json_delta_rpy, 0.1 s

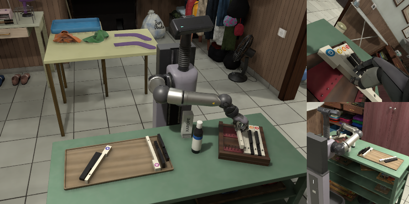R 459 170 87, -2 3 -100, 39 92 2, 9, tips 12 29 105, 20 50 106, 5 50 105, -9 37 46. Base. Camera 1377 -507 945, -81 20 -55, 23 97 2

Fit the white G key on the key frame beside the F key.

{"arm": {"position": {"x": -0.5, "y": -0.8, "z": -0.5}, "grip": 0.00}}
